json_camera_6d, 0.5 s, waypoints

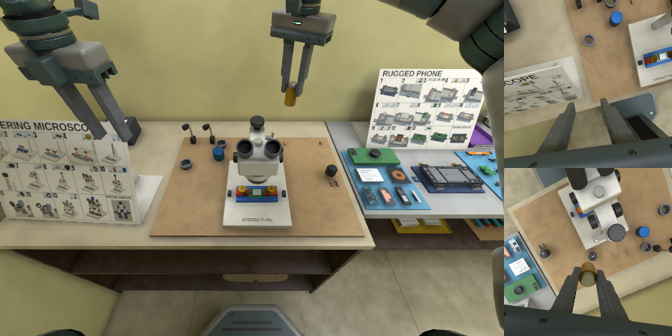R 108 -215 535, 0 66 75, -83 -42 37, 31. L -296 -73 416, 0 67 74, 99 10 -9, 48. Base. Head 0 48. Camera 561, 0 -67 -74
{"right": {"position": [0.108, -0.215, 0.535], "rotation": [-0.559, 0.621, -0.550, -0.829, -0.416, 0.373], "gripper": 0.031}, "left": {"position": [-0.296, -0.073, 0.416], "rotation": [0.133, -0.736, 0.663, 0.991, 0.099, -0.089], "gripper": 0.048}, "base": [0.000, 0.000, 0.000], "head": [0.001, 0.835]}

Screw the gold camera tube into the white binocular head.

{"right": {"position": [0.040, -0.146, 0.460], "rotation": [-0.179, 0.729, -0.661, -0.984, -0.132, 0.120], "gripper": 0.020}, "left": {"position": [-0.296, -0.073, 0.416], "rotation": [0.133, -0.737, 0.663, 0.991, 0.099, -0.089], "gripper": 0.048}, "base": [0.000, 0.000, 0.000], "head": [-0.002, 0.834]}
